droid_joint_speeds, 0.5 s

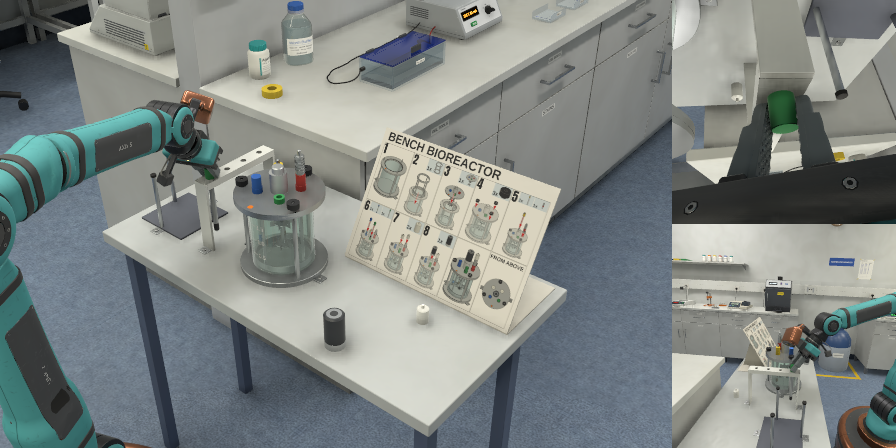R joints -39 -13 118 0 38 0, 516 375 192, 46 38 -80, -64 77 0, 20. Camera -20 -1125 1072, 41 73 -55, 86 -51 -3

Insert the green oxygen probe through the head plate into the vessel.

[0.00, -0.02, -0.12, 0.00, 0.13, 0.01, 1.00]
